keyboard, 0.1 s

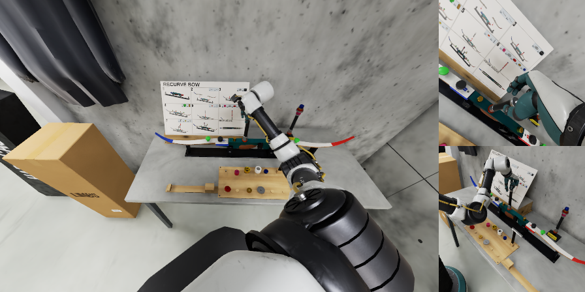R 137 470 637, 0 100 0, -11 0 99, 30, tips 15 24 124, 24 68 126, 6 69 125, -10 40 66, -21 39 59. Base. Head -34 47. Camera 756, 0 73 68, 100 0 0

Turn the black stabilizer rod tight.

> d9 s2 x1
